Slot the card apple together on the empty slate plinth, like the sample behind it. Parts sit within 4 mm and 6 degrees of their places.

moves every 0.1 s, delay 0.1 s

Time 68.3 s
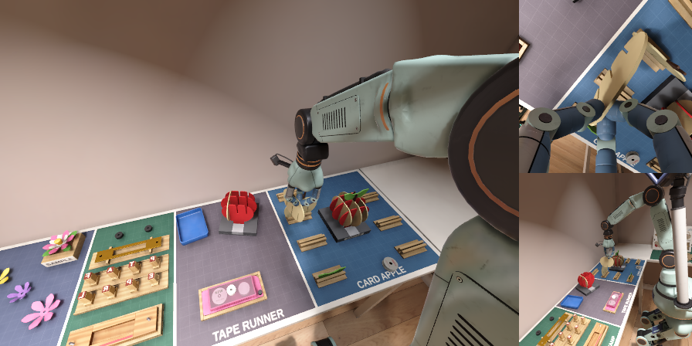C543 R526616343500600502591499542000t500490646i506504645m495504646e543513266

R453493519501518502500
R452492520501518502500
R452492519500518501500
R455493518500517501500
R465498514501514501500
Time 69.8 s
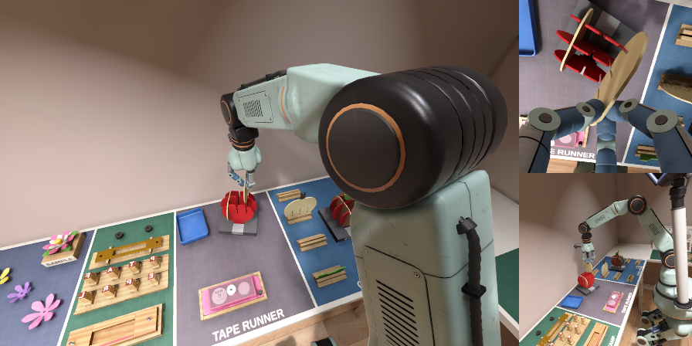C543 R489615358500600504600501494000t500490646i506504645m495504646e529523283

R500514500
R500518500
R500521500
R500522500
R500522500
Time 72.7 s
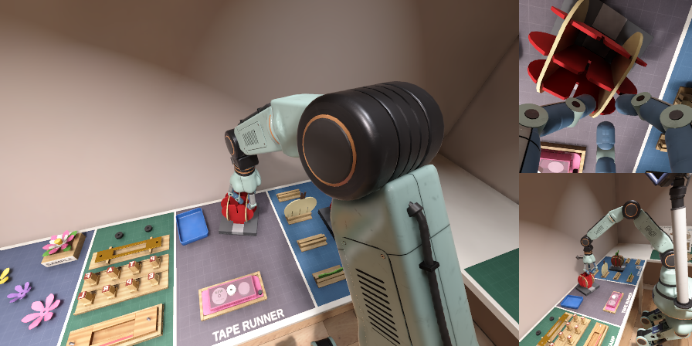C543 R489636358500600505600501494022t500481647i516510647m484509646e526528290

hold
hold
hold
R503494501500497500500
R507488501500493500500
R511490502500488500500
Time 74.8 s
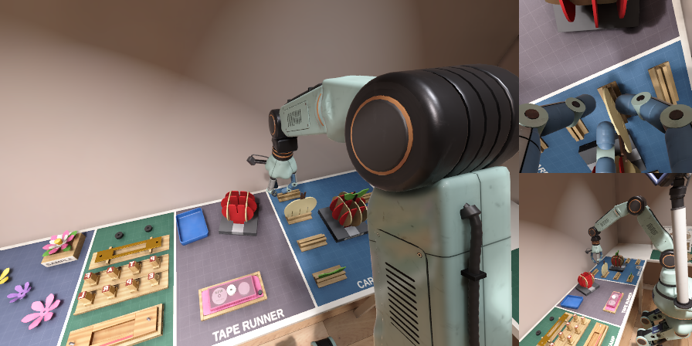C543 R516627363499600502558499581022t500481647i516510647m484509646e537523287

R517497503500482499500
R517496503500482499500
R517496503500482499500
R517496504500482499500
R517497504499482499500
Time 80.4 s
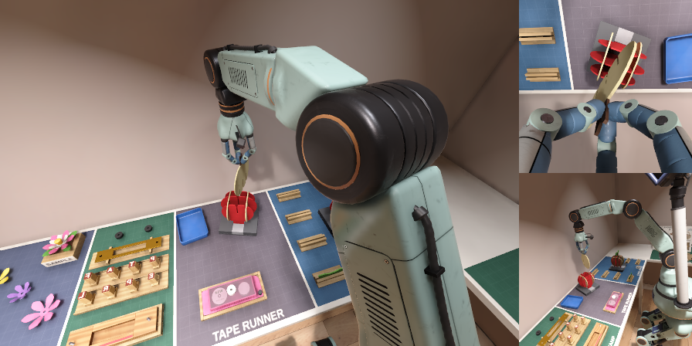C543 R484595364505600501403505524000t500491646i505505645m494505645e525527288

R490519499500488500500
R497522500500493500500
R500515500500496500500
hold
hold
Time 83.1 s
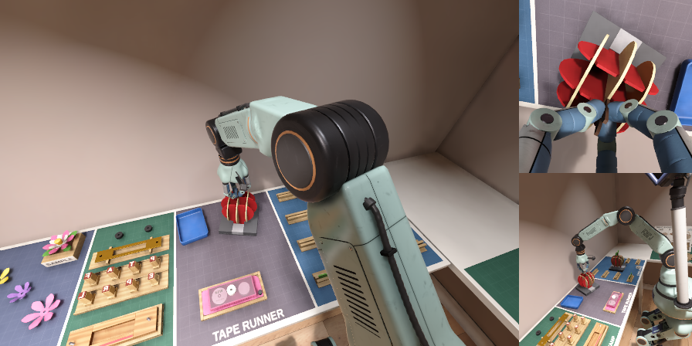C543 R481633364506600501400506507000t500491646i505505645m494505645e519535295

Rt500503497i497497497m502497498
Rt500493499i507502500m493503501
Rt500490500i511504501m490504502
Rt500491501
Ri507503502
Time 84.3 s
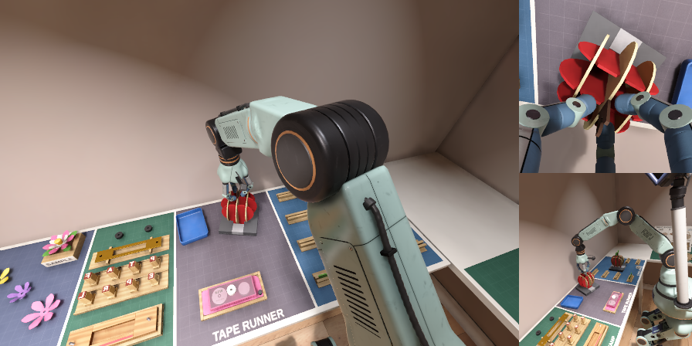C543 R481632364506600501400506507021t500481647i517509647m484509647e519535295

R509472494500506500500
R518479489500511501500
R529494483500515501500
R537509477500517501500
R541516475500517501500
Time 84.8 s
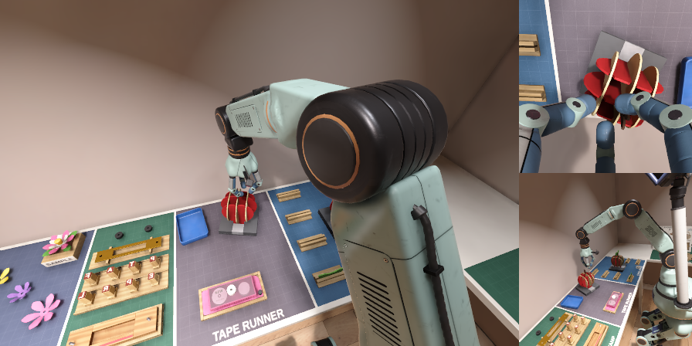C543 R490623358505600501403505525021t500481647i517509647m484509647e525527288

R542517474500517501500
R541517475500517500500
R541517474500517500500
R542517474500517501500
R542517474500517501500
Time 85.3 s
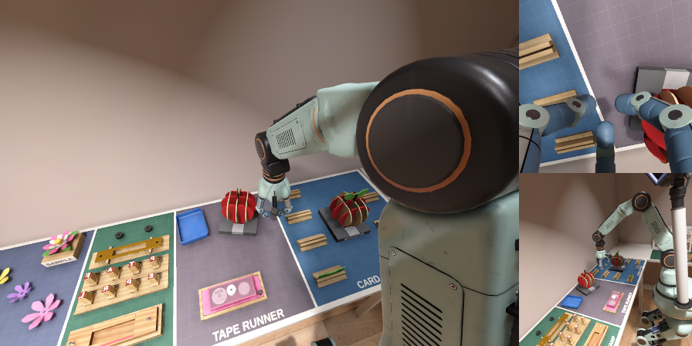C543 R513633343503600500416503555021t500481647i517509647m484509647e536519278

R542517475500517500500
R541517475500517500500
R541517474500518501500
R542517474500518500500
R542516474500517500500
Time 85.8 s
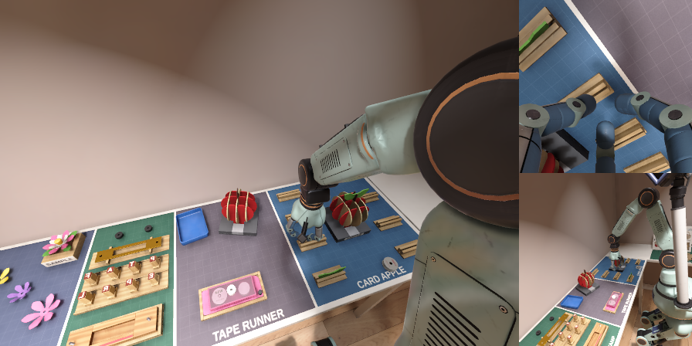C543 R536642329501600500439501579021t500481647i517509647m484509647e543515272

R541517475500517500500
R541517475500517500500
R540516476500516500500
R530515481500512500500
R520513488500508500500
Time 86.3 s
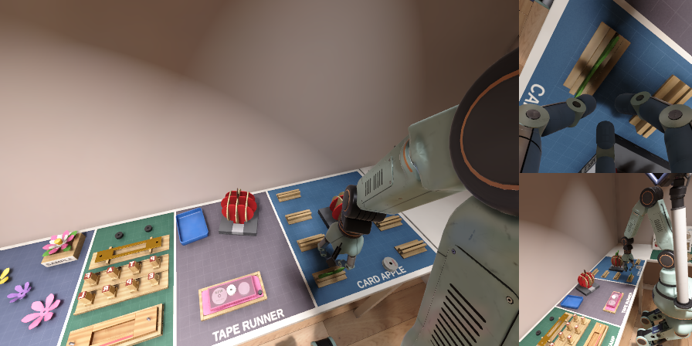C543 R558651316500600500467500594021t500481647i517509647m484509647e548514270

R510508494
R503502498500501499500
hold
R499500500500500500500
hold
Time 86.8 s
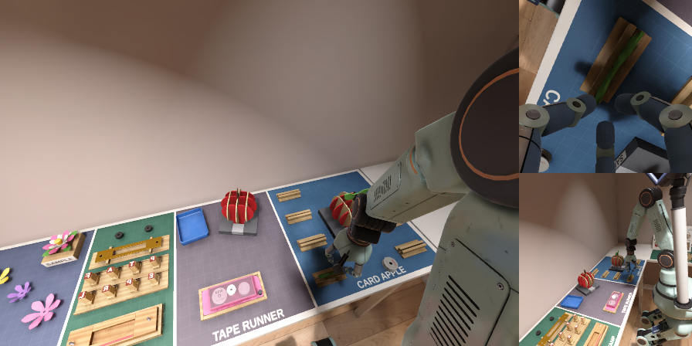C543 R562654313500600500472500596021t500481647i517509647m484509647e550515272

hold
R501509499
R501517498t500506500i495498500m504498500
R501520499
R501518500t500506500i495497500m504498500
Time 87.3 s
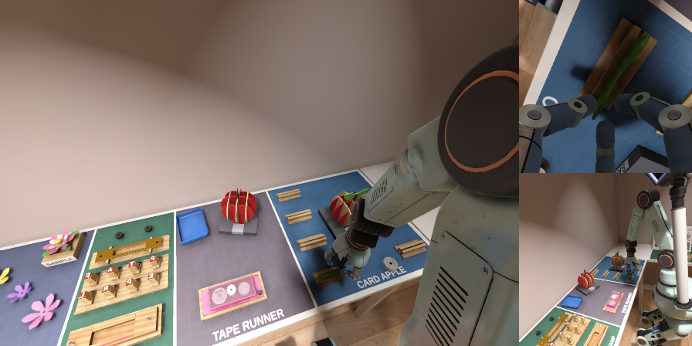C543 R562659313500600500472500596017t500484647i515509647m485508647e551516276

R500511500t500506500i495497500m505497500
Rt500506500i495497500
Rt500506500i495497500m505497500
Rt500500499i494496499m505497499
Rt500504498i497498498m502498498
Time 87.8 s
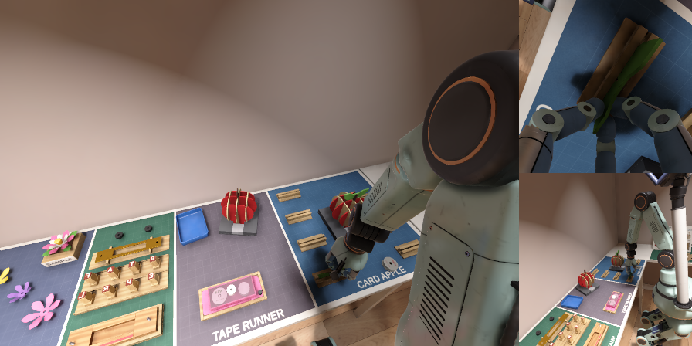C542 R562662313500600500472500596006t500490648i509506648m490506648e552519281

Rt500508496i492494495m507495495
Rt500515493i488492491m512492492
Rt500516492i484489489m515490490
R500499500i484489489m515490490
R500492501t500515492
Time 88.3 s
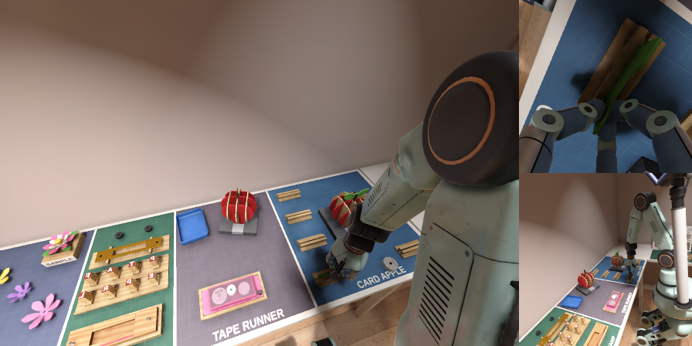C543 R562663313500600500472500596001t500491647i506505646m494505646e551519281

R500485501
R500483500
R500485499
R500490500
hold
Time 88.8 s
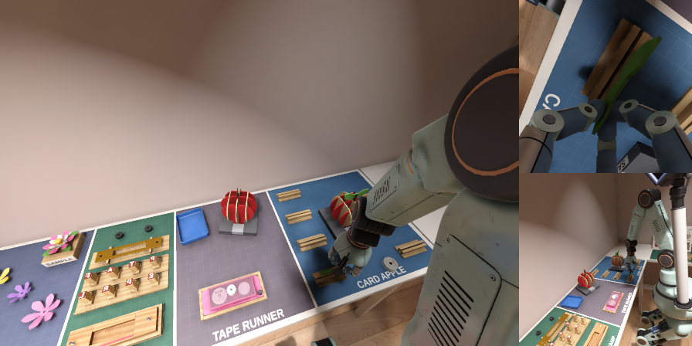C543 R562655313500600501472499596000t500492647i506505646m494505646e550515274

hold
hold
R491494506500502500500
R481486513500503500500
R471481520499504500500
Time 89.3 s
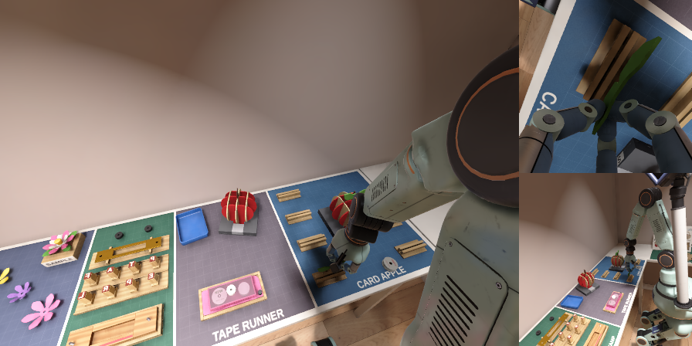C543 R559653315500600500473500596000t500492647i506505646m494505646e549515273

R465479525499505501500
R462479527500505501500
R460478527500505501500
R460478526500505501500
R461478527500505501500
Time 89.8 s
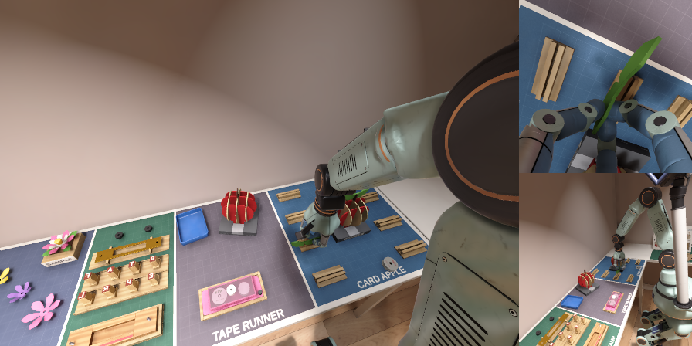C543 R539641328500600499482501598000t500492647i506505646m494505646e545514270

R462479527499505501500
R461479527499505501500
R461478528500505501500
R461478527500505501500
R461478527500505501500
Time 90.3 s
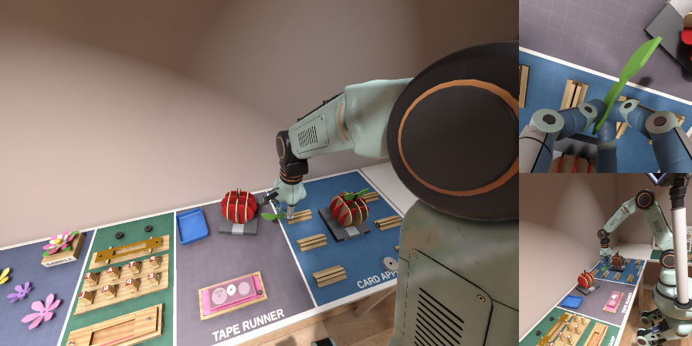C543 R518629343500600498492502600000t500492647i506505646m494505646e540516275

R461479527500505501500
R462479527500506500500
R462479527500506500500
R461479527500505501500
R464484525500504501500
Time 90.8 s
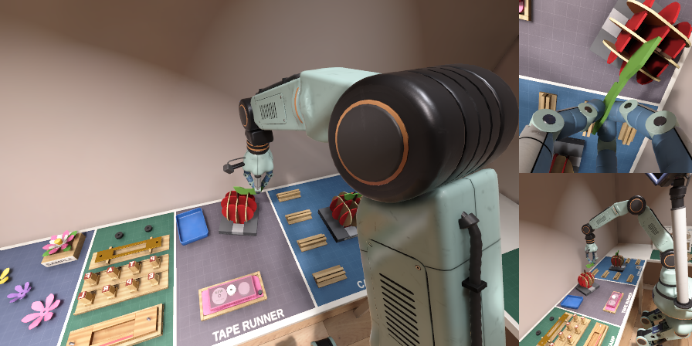C543 R496617358500600498502502600000t500492647i506505646m494505646e532523284

R476500516500504501500
R491516507
R499513502500501501500
R500505500
hold
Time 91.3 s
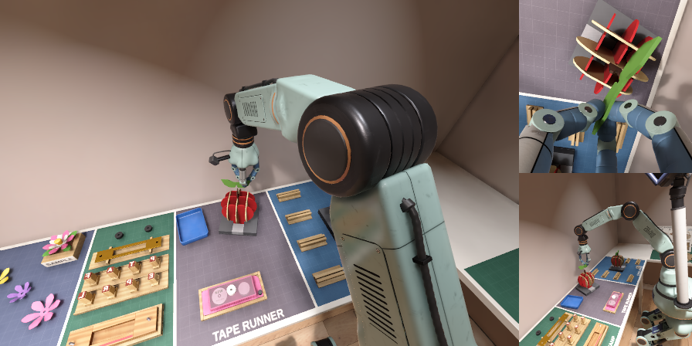C543 R488619364498600497507503600000t500492647i506505646m494505646e526530292

hold
R501503500500500499500
R501506499
R501509499500500499500
R501509500
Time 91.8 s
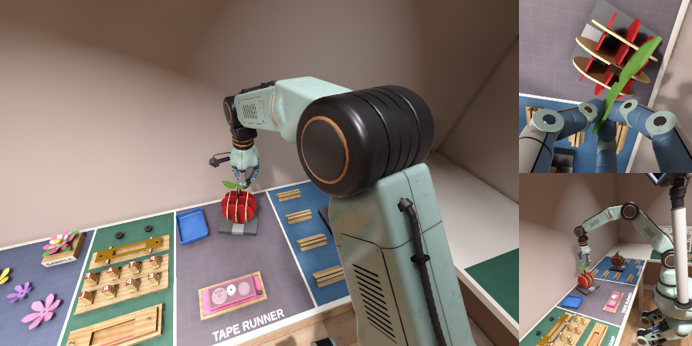C543 R488621364499600497507503600000t500492647i506505646m494505646e526530292

R500509500
R500509500
R500510500
R500510500
R500509500
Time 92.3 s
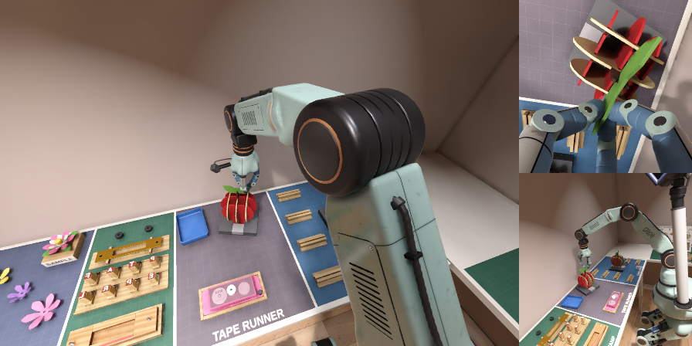C543 R488626364500600497507503600000t500492647i506505646m494505646e525531293

R500508500
R500505500
hold
hold
Rt500511494i489492492m511493493
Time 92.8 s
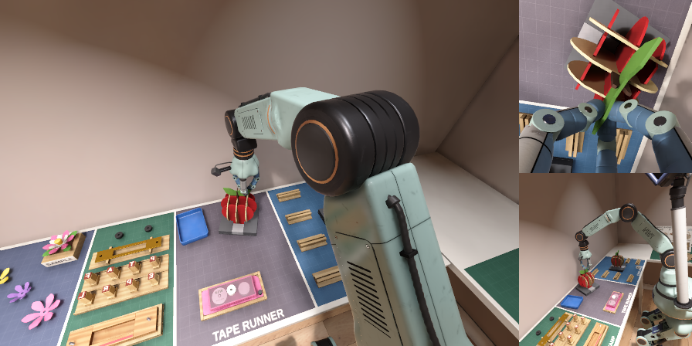C543 R488629364500600497507503600000t500492647i506505646m494505646e525532294

Rt500504498i496497498m504497498
Rt500499500i501500500m499500500
Rt500497500i503501500m497501500
Rt500495500i504502500m496502500
Rt500491499i509504500m493503500
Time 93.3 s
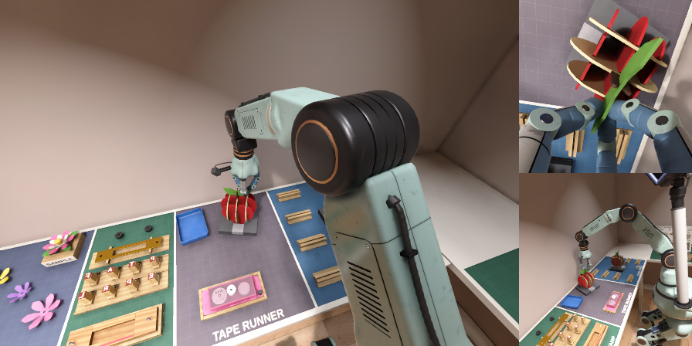C543 R488629364500600497507503600005t500489648i507506646m492506646e525532294

Ri509503500
Rt500496499i506502500
Rm497501501
Rt500501500
hold
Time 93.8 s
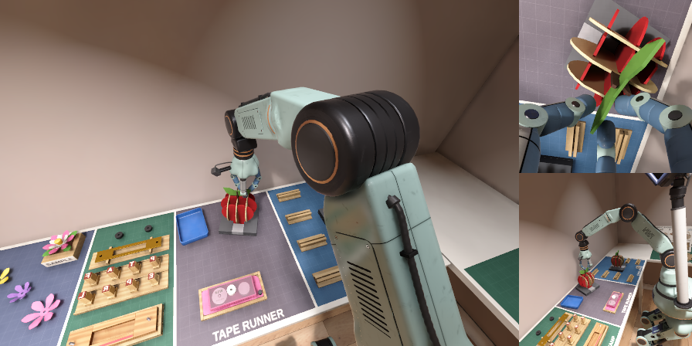C543 R488629364500600497507503600020t500481646i516509646m485509646e525532294

hold
hold
R500489500
R501478499t500494500i505503500m494503500
R503471493t500482500i515509500m484509500
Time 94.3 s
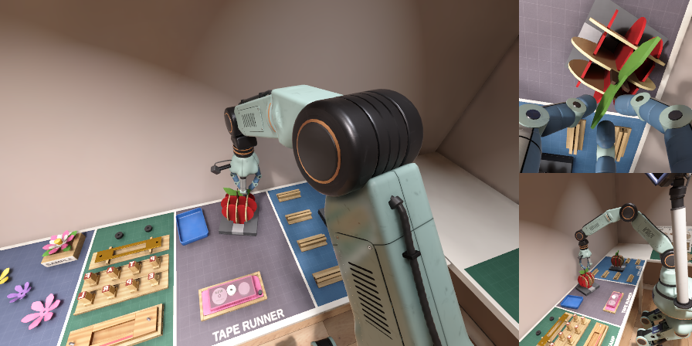C543 R488625364500600497507503600020t500482647i516509646m485509647e525532293

R507469485t500481500i517509500m483509500
R512471474501500500500i513507500
R517474465
R519476461501500500500
R519477462501500499500
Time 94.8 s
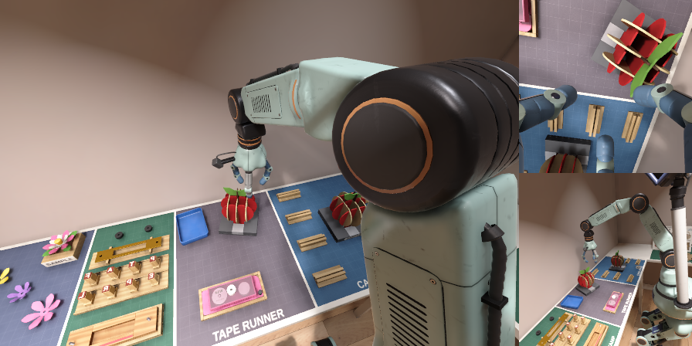C543 R494610351499600499507501600059t500462647i532519647m468518647e532521281

R515482469
R510488479500500500500
R505494490
R502498497
hold
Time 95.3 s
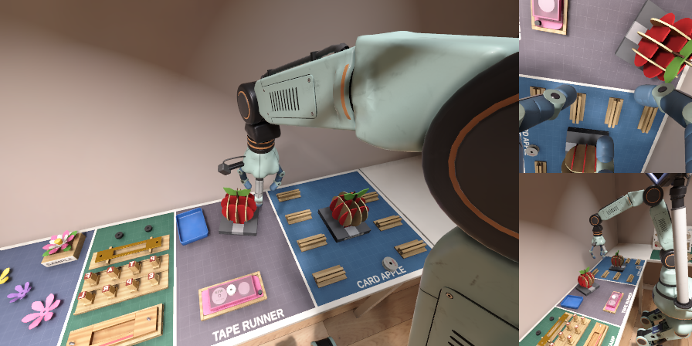C542 R500603339500600501507499600060t500462647i533519647m467519647e539513266

hold
hold
hold
hold
hold
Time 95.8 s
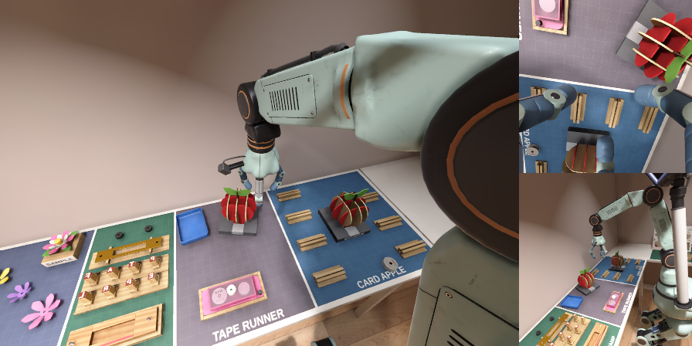C543 R500603339500600500507500600060t500462647i533519647m467519647e539513266

hold
hold
hold
hold
hold
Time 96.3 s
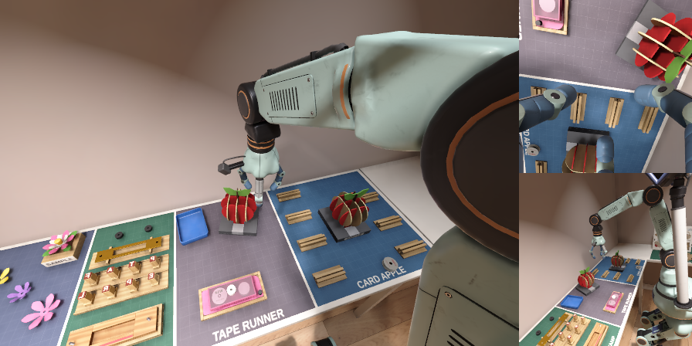C543 R500603339500600500507500600060t500462647i533519647m467519647e539513266

done
